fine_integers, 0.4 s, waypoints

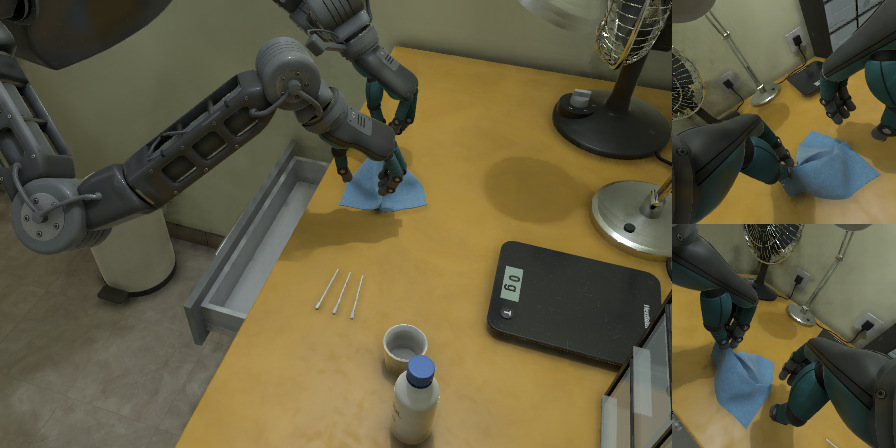R 579 -61 979, -6 10 -99, 91 42 -1, 38, tips 15 20 124, 21 73 125, 4 73 125, -13 73 122. L 560 59 975, 2 -9 -100, -99 -15 -1, 0, tips 16 -40 125, 22 -52 126, 4 -49 125, -12 -47 122. Base. Camera 865 -679 1561, -34 62 -71, 88 48 0
57940,-6141,97948,-16302,-25581,-805,3765,1511,2049,12416,2120,7309,12530,403,7319,12497,-1257,7329,12183,56000,5873,97453,23408,-20037,1171,0,1597,-4000,12525,2214,-5246,12617,354,-4901,12539,-1248,-4727,12190,0,0,0

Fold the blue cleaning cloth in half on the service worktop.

59739,-4268,96765,-15067,-26055,-946,3777,1516,2061,12393,2065,7268,12576,405,7323,12478,-1255,7355,12208,55977,7251,94507,24106,-19219,1192,0,1648,-5505,11991,2056,-4318,12272,393,-4612,12404,-1247,-4798,12188,2,3,0
